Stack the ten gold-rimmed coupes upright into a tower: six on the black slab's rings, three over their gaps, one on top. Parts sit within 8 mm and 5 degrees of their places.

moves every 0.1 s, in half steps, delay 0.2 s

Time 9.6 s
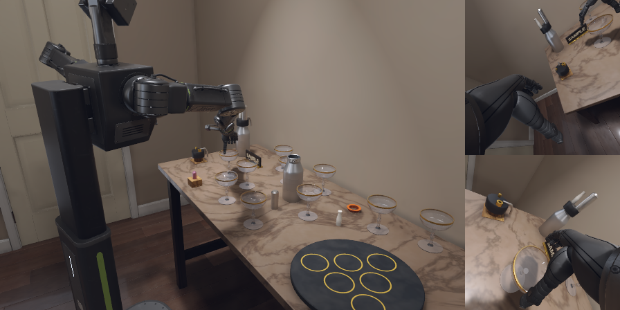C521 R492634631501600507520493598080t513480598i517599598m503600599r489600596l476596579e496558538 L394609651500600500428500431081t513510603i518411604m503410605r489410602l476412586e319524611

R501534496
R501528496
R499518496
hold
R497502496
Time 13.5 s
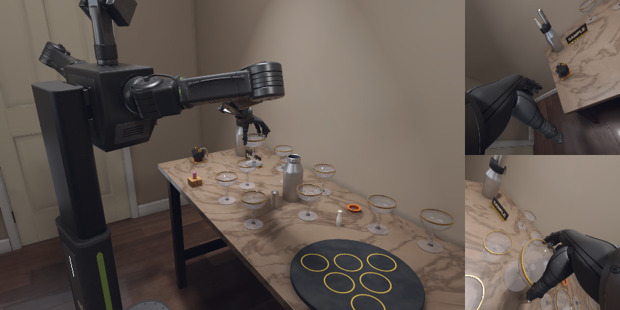C521 R521602558505600505575493566080t505490602i520590603m502590603r486586600l476596580e520535473 L394609651500600500428500431081t513510603i518411604m503410605r489410602l476412586e319525611

R551508367498534500500e465524378
R551508369498534500500
R549510369498534500500
R549510369498534500500
R549510369498534500500
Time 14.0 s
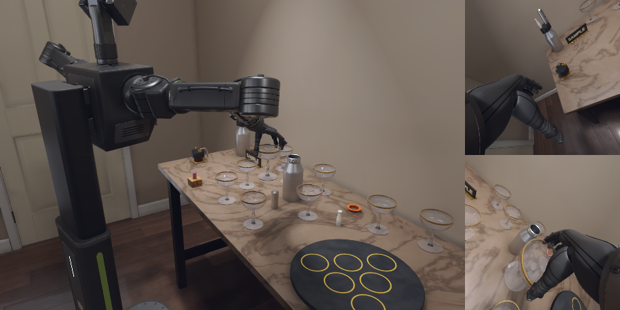C521 R532604530506600504589493545080t505490602i520590603m502590603r486586600l476596580e512540447 L394609651500600500428500431081t513510603i518411604m503410605r489410602l476412586e319525611

R549510369500534500500
R549510369500534498500
R549512369498534498500
R547514371498532500500
R547516371498532500500
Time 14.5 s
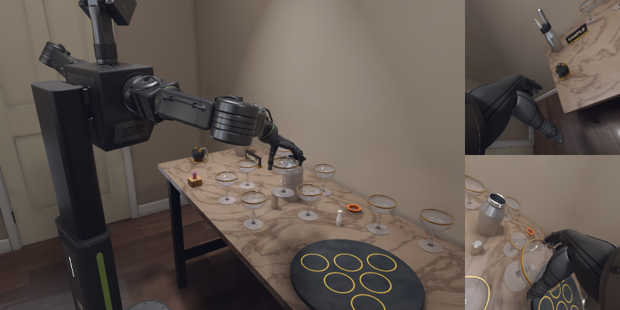C521 R542606505507600502597493523080t505490602i520590603m502590603r486586600l476596580e496548426 L394609651500600500428500431081t513510603i518411604m503410605r489410602l476412586e319525611

R547518371500532500500e437522459
R547520371500534498500e442520464
R546524374500534498500e451518473
R544530376498532498500e463512481
R544536378498532500500e472510486
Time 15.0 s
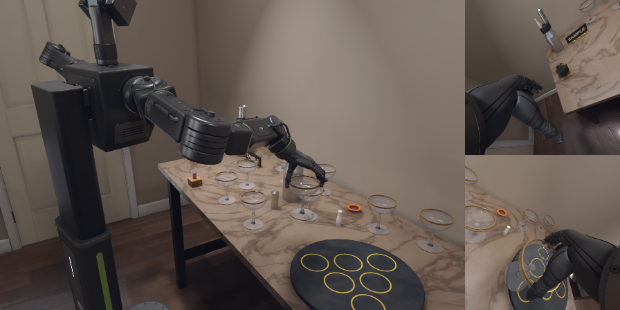C521 R554611474507600500600493496080t505490602i520590603m502590603r486586600l476596580e482552416 L395609651500600500428500431081t513510603i518411604m503410605r489410602l476412586e319525611

R544542378498532500500
R542548380500530500500
R541554386500530498500
R539560395500528498500
R531556414498522498500
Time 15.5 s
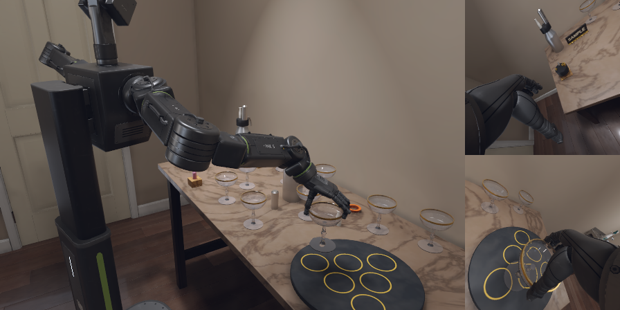C521 R563622448506600499596494473080t505490602i520590603m502590603r486586600l476596580e479554414 L395609651500600500428500431081t513510603i518411604m503410605r489410602l476412586e319525611

R525548436498516498500
R514530461498510498500
R507514481e513492506
Re511490504
hold
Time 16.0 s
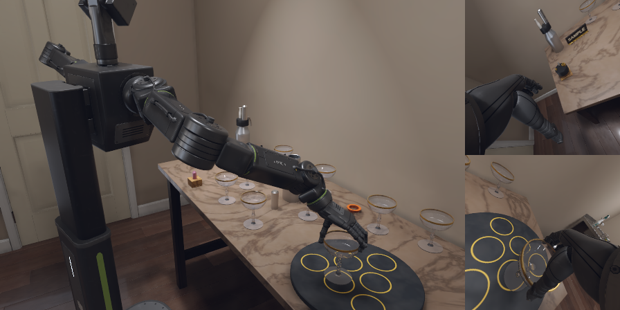C521 R568630437506600498593493464080t505490602i520590603m502590603r486586600l476596580e482553416 L395609651500600500428500431081t513510603i518411604m503410605r489410602l476412586e319525611

hold
hold
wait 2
R496498503
hold
R496498503
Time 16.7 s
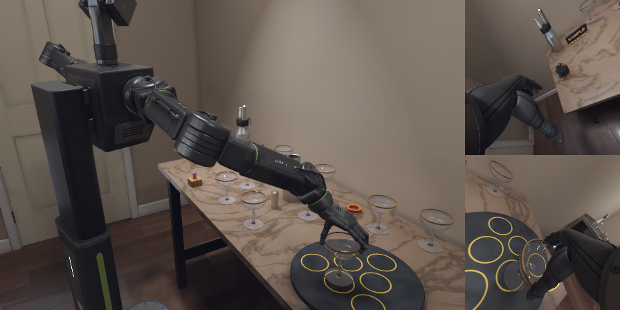C521 R568630437506600497593493464080t505490602i520590603m502590603r486586600l476596580e483552417 L395609651500600500428500431081t513510603i518411604m503410605r489410602l476412586e319525611

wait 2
R498498500
hold
R498500502
R501506508500500498500
R503512510e520492511
R503516510e522490513
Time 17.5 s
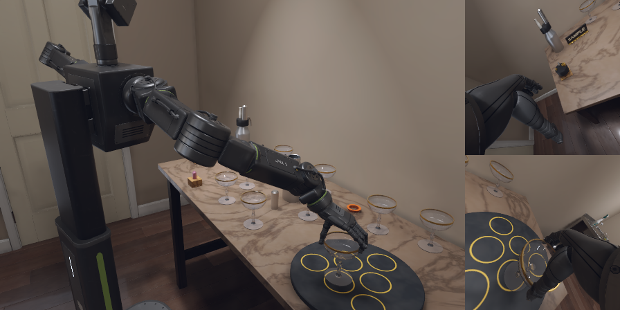C521 R568631438507600497593493464080t505490602i520590603m502590603r486586600l476596580e484552417 L395609651500600500428500431081t513510603i518411604m503410605r489410602l476412586e319525611

R503520506500500498500e524490514
R501522504e518492511
R498518500e518492511
R498514500
R498508498
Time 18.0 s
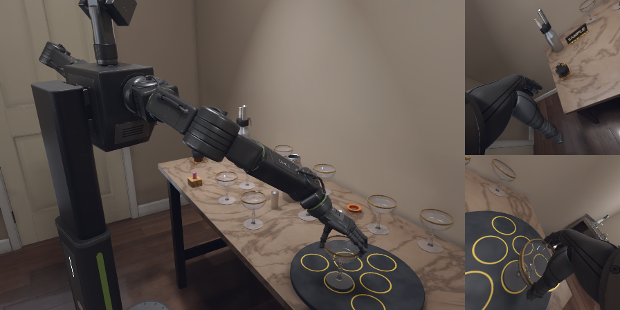C521 R569636439508600497593492464080t505490602i520590603m502590603r486586600l476596580e489550420 L395609651500600500428500431081t513510603i518411604m503410605r489410602l476412586e319525611

hold
hold
hold
Rt500514503i500495502m500494501r500494501
Rt500504501i500498500m500498500r500498500l500501500e507494503
Rt500499500i500500499m500501500r500501500
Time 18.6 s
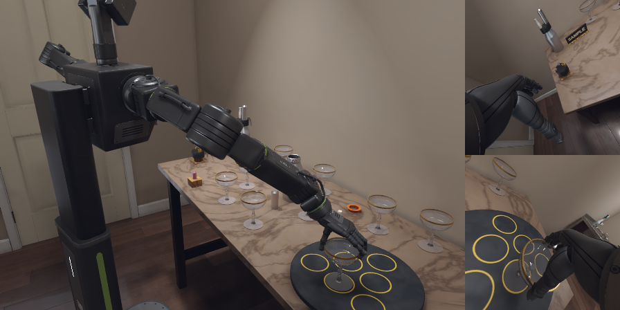C521 R569637439508600497593491464080t505490602i520590603m502590603r486586600l476596580e490550421 L394609651500600500428500431081t513510603i518411604m503410605r489410602l476412586e319525611

R498498500t500499499i500501499m500501499r500501500l500501499
R498484500t500499499i500502499m500502499r500502500l501501499
R496464503t500499499i500503499m500502498r500502500l501502499
R487438520500494500500t500495498i500506497m500506497r500502500l500503497
R476420544500486500500t504493497i499505497m501507497r502508499l500503497
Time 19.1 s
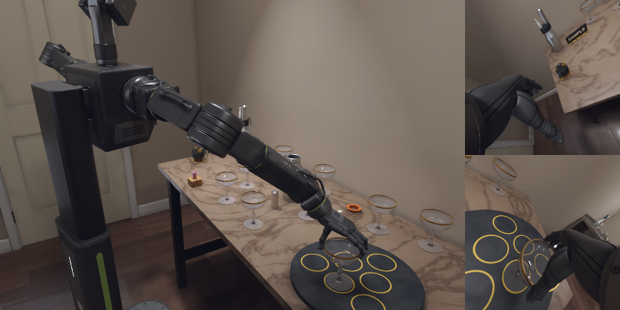C521 R569633439508600497593492464080t505487601i520593601m502593601r486589600l475598578e489549420 L395609651500600500428500431081t513510603i518411604m503410605r489410602l476412586e319525611

R463422574500478500500t505494498i498504498m501505499r501511496l501501499
R452436598500470500500t505496499i498503499r502508497
R447458617500466500500t503498499r502505497l501498502
R446474626500464500500r502502499
R449484629502462502500m500501500
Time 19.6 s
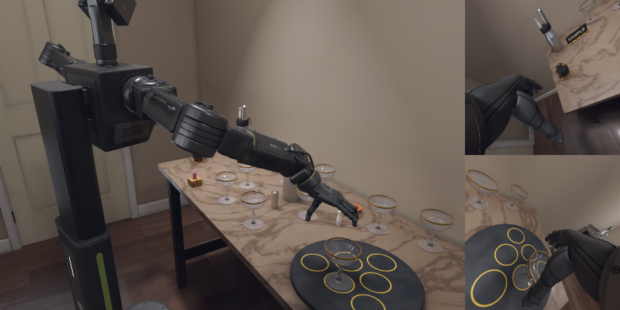C521 R561620456508600498598491480080t510480598i518599599m503599599r488599597l476598578e482547416 L394609651500600500428500431081t513510603i518411604m503410605r489410602l476412586e319525611

R449490629502462502500t502500500
R449494631502462502500
R449498631500462502500r500499500
R449500631500462502500
R451502631500462500500
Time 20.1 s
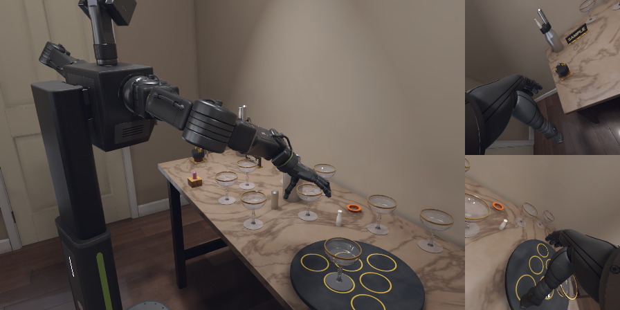C521 R549618487508600500599492511080t512480598i518599599m503600599r490600596l476597579e490546421 L394609651500600500428500431081t513510603i518411604m503410605r489410602l476412586e319525611

R451502631502462500500
R453502631502462502500
R451504629502462502500
R451506629500462502500e567504583
R451506629500462500500e565500595
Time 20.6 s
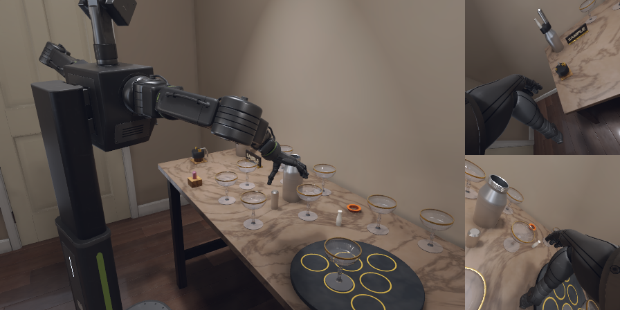C521 R539619516507600503592492539080t512480598i518599599m503600599r490600596l476597579e504548434 L395609651500600500428500431081t513510603i518411604m503410605r489410602l476412586e319525611

R453504629500464500500
R455506628502464500500
R453508629502464502500
R453508629502462502500
R455508628500462500500e530504619
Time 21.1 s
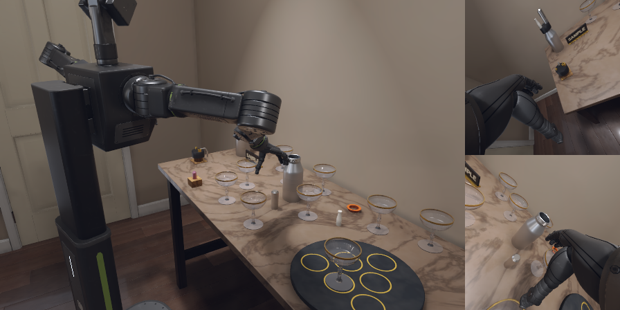C521 R530620542506600504579493560080t512480598i518599599m503600599r490600596l476597579e517548456 L394609651500600500428500431081t513510603i518411604m503410605r489410602l476412586e319525611

R455510630500462500500e523504622
R457512630502462500500e514502621
R457516630502464500500
R459520628502464500500
R460530623502464500500
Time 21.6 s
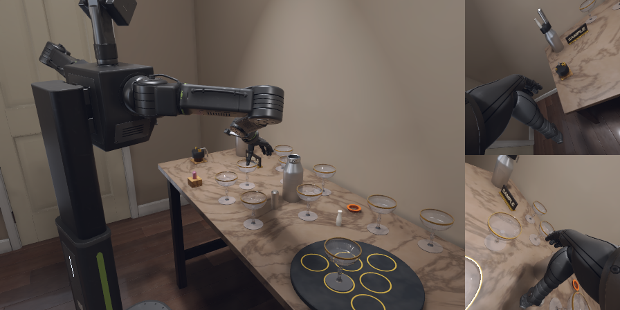C521 R519624574504600505557494582080t512480598i518599599m503600599r490600596l476597579e521549483 L394609651500600500428500431081t513510603i518411604m503410605r489410602l476412586e319525611

R463538617502466500500e479520616
R470542598502472500500e476524597
R479538572502480500500e477524574
R490526542502488500500e484516543
R496514517
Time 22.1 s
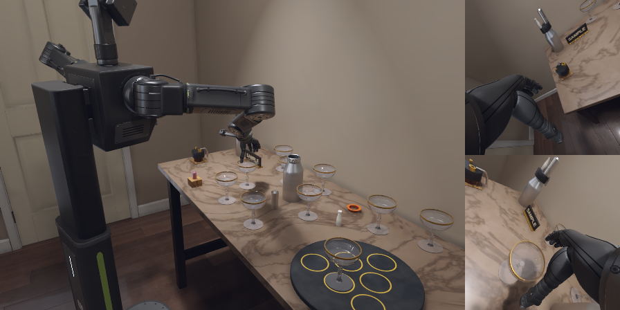C521 R512631596503600506539494592080t512480598i518599599m503600599r490600596l476597579e517554506 L394609651500600500428500431081t513510603i518411604m503410605r489410602l476412586e319525611

hold
hold
R502500498
hold
hold
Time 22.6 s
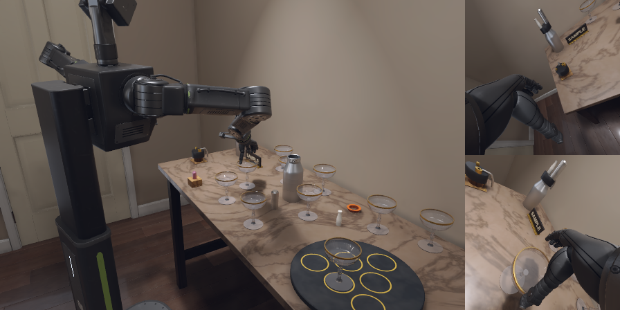C521 R512633598503600506536493593080t512480598i518599599m503600599r490600596l476597579e516555508 L394609651500600500428500431081t513510603i518411604m503410605r489410602l476412586e319525611

hold
hold
R501498494
hold
R501498494
hold
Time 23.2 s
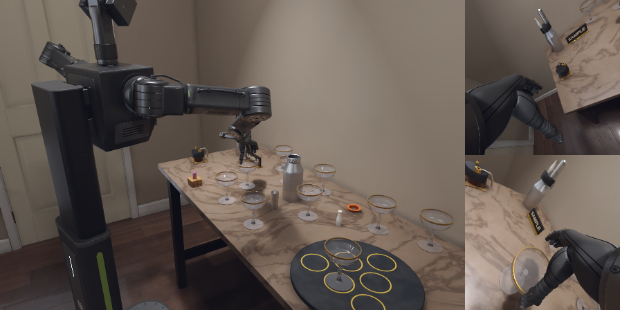C521 R512633598503600507536493593080t512480598i518599599m503600599r490600596l476597579e516555508 L394609651500600500428500431081t513510603i518411604m503410605r489410602l476412586e319525611

hold
hold
R502512498
R503526495
R503536495
R501538496
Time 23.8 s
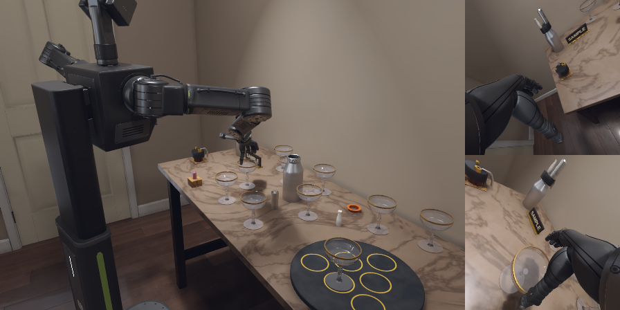C521 R512635598503600506536493593080t512480598i518599599m503600599r490600596l476597579e516556508 L394609651500600500428500431081t513510603i518411604m503410605r489410602l476412586e319525611

R500528498
R500518498
hold
hold
R499500496
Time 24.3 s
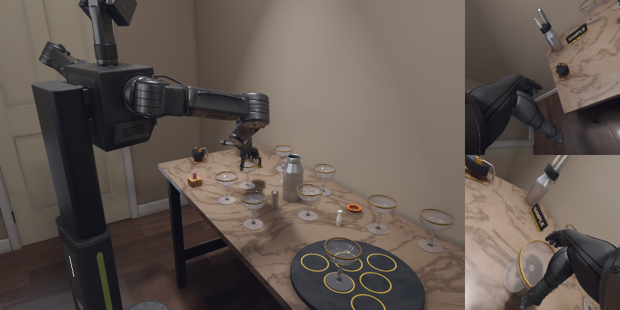C521 R512641598503600506536493593080t512480598i518599599m503600599r490600596l476597579e515561509 L394609651500600500428500431081t513510603i518411604m503410605r489410602l476412586e319525611

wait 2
Rt494500500i500497502m500497503r499497503
Rt493506503i500491504m500491503r499491503
Rt494512505i501491503r498491503
Rt497510503i502491503m499491502r498491503
Rt500516504i501491502m499492501r499491502
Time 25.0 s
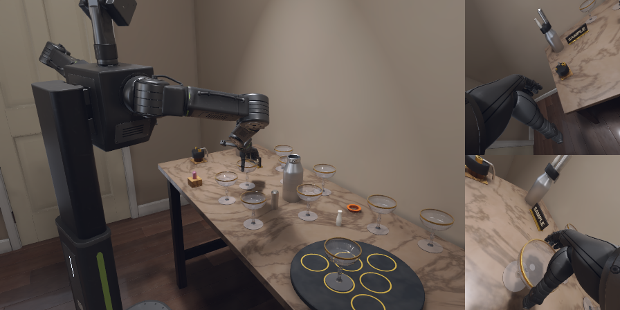C521 R512641598503600506536493593080t506484600i518591602m503593602r488592599l476597579e515561509 L394609651500600500428500431081t513510603i518411604m503410605r489410602l476412586e319525611

Rt501522504i501491502m499492501r500491502
Rt499519504i501491502m500491501r500491501
Rm500491501r500491501
hold
hold
R499484496t500518504r500492501
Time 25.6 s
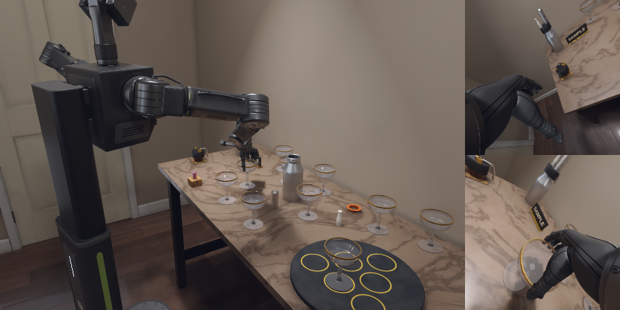C521 R512641598503600506536493593080t505489602i520588603m502589603r487585601l476597579e515561509 L394609651500600500428500431081t513510603i518411604m503410605r489410602l476412586e319525611

R501464496
R503428493e514448486
R504400487500502500500e517430479
R510380472500506500500e519418467
R520376457500510500500e520418448
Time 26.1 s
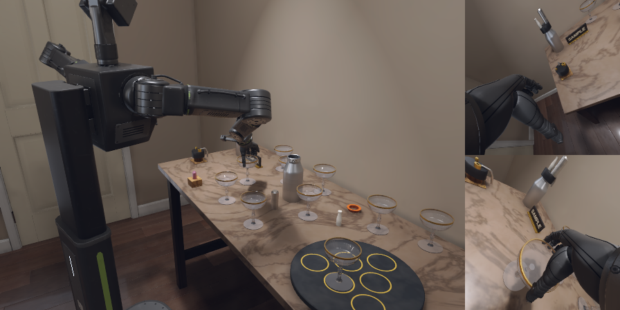C521 R513629596503600507537493593080t505488602i520588603m502589603r487584601l476597579e517554506 L394609651500600500428500431081t513510603i518411604m503410605r489410602l476412586e319525611

R531384435500514502500e517426429
R540400417500518502500
R549422399498522500500
R556440390498524500500
R561458383500526500500e497482389
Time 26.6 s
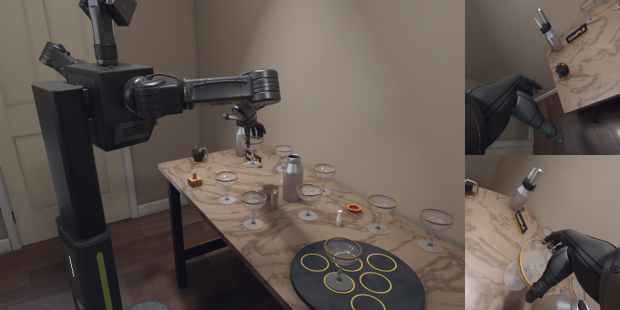C521 R520608583503600507547493588080t505488602i520588603m502589603r487584601l476597579e521539490 L394609651500600500428500431081t513510603i518411604m503410605r489410602l476412586e319525611

R563474379500528500500e491490388
R566484377500528500500
R566492377498528500500
R568500376498528500500
R568504378498528500500
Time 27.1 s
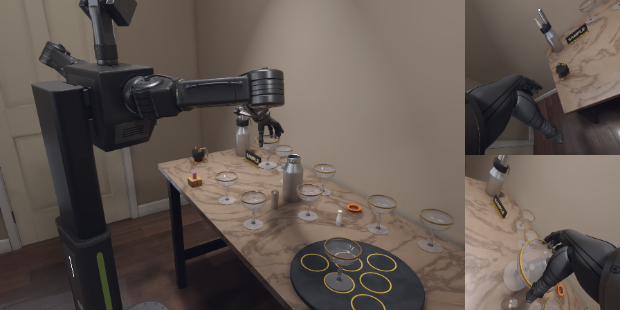C521 R534602558505600506564493577080t505488602i520588603m502589603r487584601l476597579e519538464 L394609651500600500428500431081t513510603i518411604m503410605r489410602l476412586e319525611

R568506378500528500500
R569508380500528500500
R569510380500528500500
R569512382498528500500
R569512382498528500500
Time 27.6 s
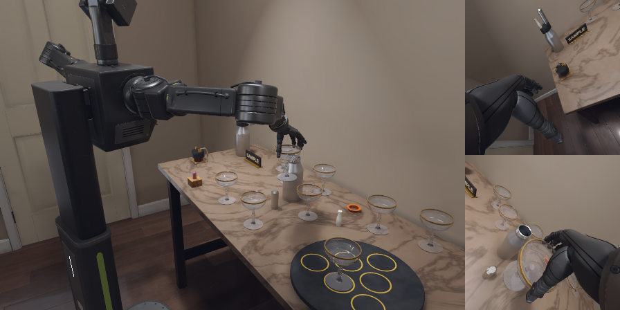C521 R549604531505600505578493562080t505488602i520588603m502589603r487584601l476597579e511543443 L394609651500600500428500431081t513510603i518411604m503410605r489410602l476412586e319525611

R569512382498528500500
R569512380500528498500
R569512382500528498500
R569512382500528498500
R567512383500528500500
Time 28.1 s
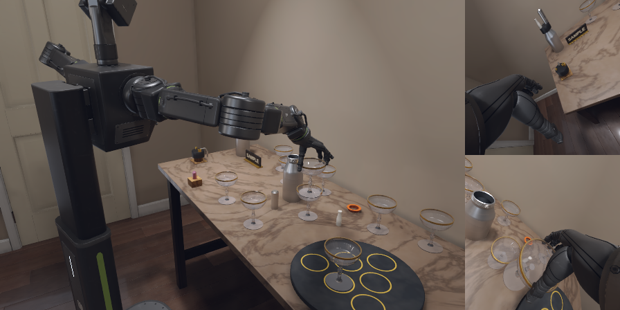C521 R565607506506600503590493544080t505488602i520588603m502589603r487584601l476597579e502546432 L395609651500600500428500431081t513510603i518411604m503410605r489410602l476412586e319525611

R567512383500528500500
R567512381498528498500
R565512381498528498500
R563512379498528498500e495508497 Le498500500
R559512380500528500500
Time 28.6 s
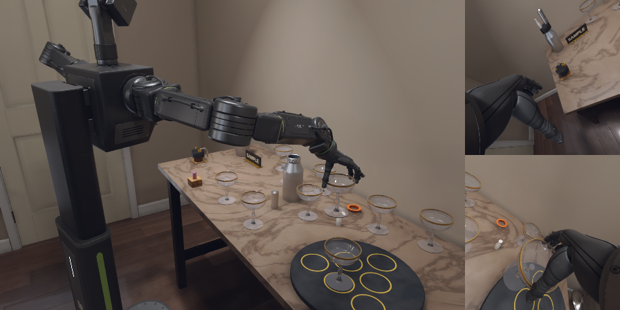C521 R582611477506600502597494522080t505488602i520588603m502589603r487584601l476597579e498547428 L395609651500600500428500431081t513510603i518411604m503410605r489410602l476412586e319525611

R556512378500528498500
R552516377500528498500
R548518373498528498500
R535520371498528498500
R521522371498528498500
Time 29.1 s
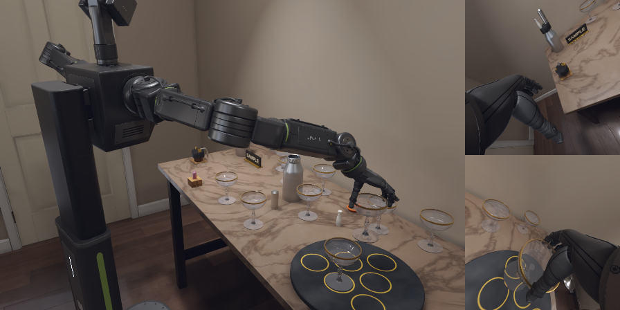C521 R593614453506600501600494503080t505488602i520588603m502589603r487584601l476597579e499548429 L395609651500600500428500431081t513510603i518411604m503410605r489410602l476412586e319525611

R499528371498528500500
R475534376500526500500
R449544392500526498500
R430550412500524498500
R428550438498520500500
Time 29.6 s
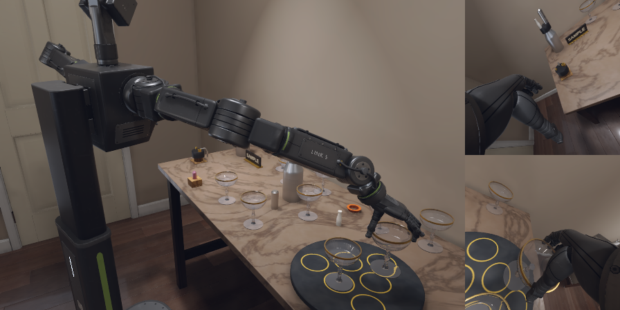C521 R592622425506600499598494483080t505488602i520588603m502589603r487584601l476597579e498548428 L395609651500600500428500431081t513510603i518411604m503410605r489410602l476412586e319525611

R437544461498514500500
R459530482500508500500
R479514493500504500500
hold
hold
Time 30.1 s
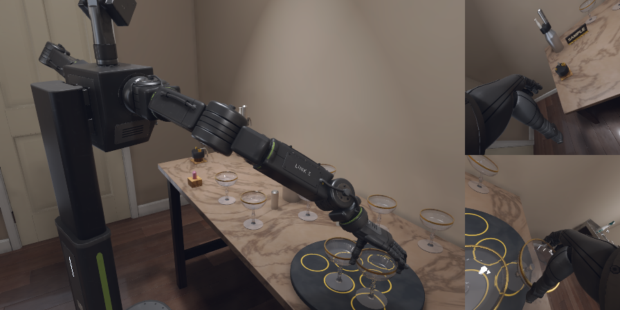C521 R581630416507600498596493473080t505488602i520588603m502589603r487584601l476597579e492549422 L395609651500600500428500431081t513510603i518411604m503410605r489410602l476412586e319525611

hold
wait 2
R496496503
R495496505
hold
hold
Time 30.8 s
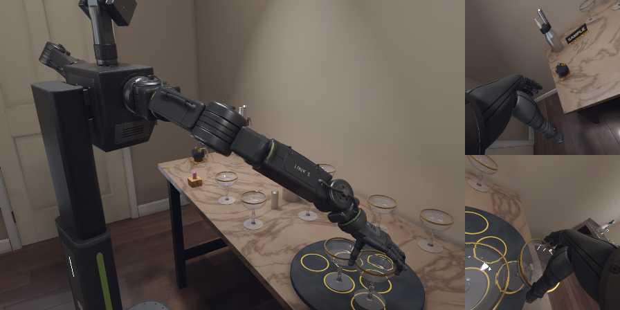C521 R580630417506600498596493472080t505488602i520588603m502589603r487584601l476597579e492549422 L395609651500600500428500431081t513510603i518411604m503410605r489410602l476412586e319525611

hold
R498510500e511494508
R500522500498500502500e523494519
R500528500e526496522
R498526502e523500519
R498520500
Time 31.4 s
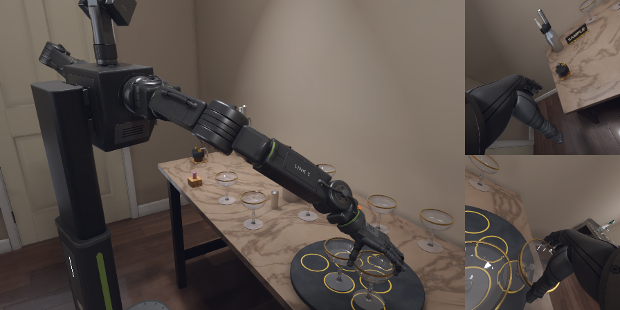C521 R580634417506600498596494472080t505488602i520588603m502589603r487584601l476597579e494548424 L395609651500600500428500431081t513510603i518411604m503410605r489410602l476412586e319525611

R496514501
hold
hold
hold
hold
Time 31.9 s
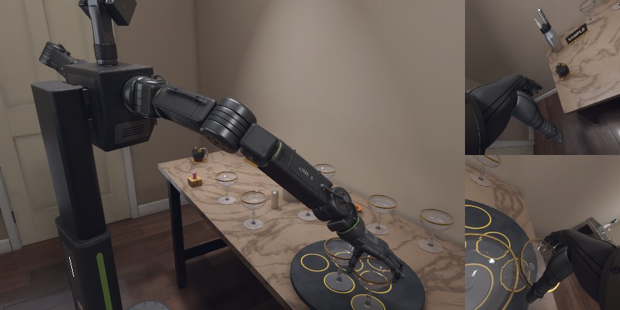C521 R580636417506600497596494472080t505488602i520588603m502589603r487584601l476597579e497548426 L394609651500600500428500431081t513510603i518411604m503410605r489410602l476412586e319525611

Rt500510503i500496501m500496501r500496501
Rt501500500i500500501m500500501r500499500
Rt500499500i500501500m500501500r500501500l500501499
R498498500t500499499i500501500m500501500r500502500l500502498
R498484500t500498499i500502500m500502500r500502500l500503497
R496466501t500498499i500502500m500503500r500503500e485486482
R488440514500496500500t503494497i499508497m501508497r501510497l499505495
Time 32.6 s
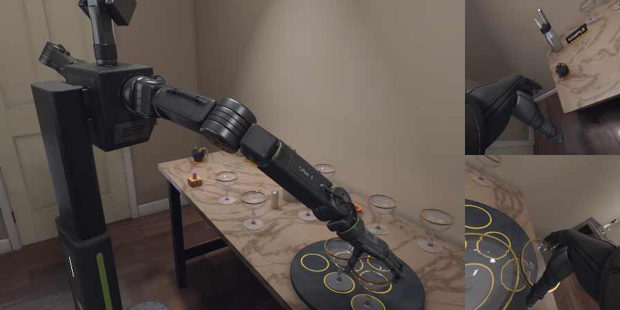C521 R580636417505600497596494472080t504485600i520591603m502591603r487587601l476597579e496548426 L395609651500600500428500431081t513510603i518411604m503410605r489410602l476412586e319525611

R475420532500490500500t505491495i498510494m501509495r501513495l498507492
R456416559500482500500t506494496i498507495m501506496r501510495
R443426579500476500500t504499499r501505497l500503497
R434444597500470500500t505502502i499500500r501501499l501500500
R431462608502468500500l501499502
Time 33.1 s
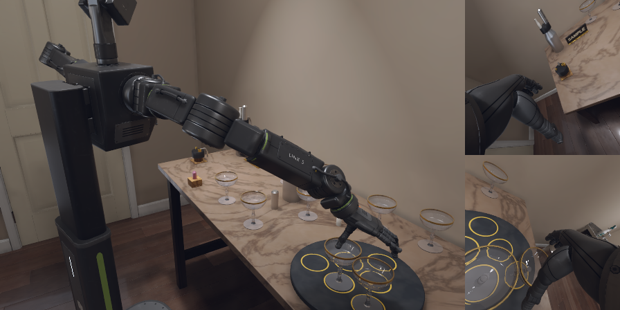C521 R573620428506600497598494483080t511477597i518600597m503600599r489600596l475604572e485543417 L394609651500600500428500431081t513510603i518411604m503410605r489410602l476412586e319525611

R428478614502466500500t501502500l501497503
R429488616502466500500m500500501l501497503
R429496616502466502500l501497503e480502491
R431500618502466502500e491508495
R431504618502466502500l500499501
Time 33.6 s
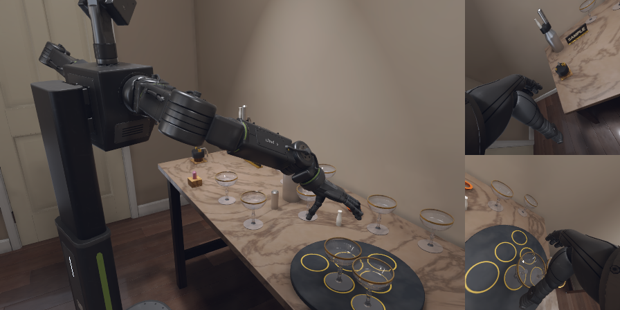C521 R558616452507600499599493508080t512480598i518600598m503600600r489600596l476598578e476540413 L394609651500600500428500431081t513510603i518411604m503410605r489410602l476412586e319525611

R431506618502466502500
R431510618502466502500
R431510620502466502500
R431512618502466502500
R431510618502466500500e546516523
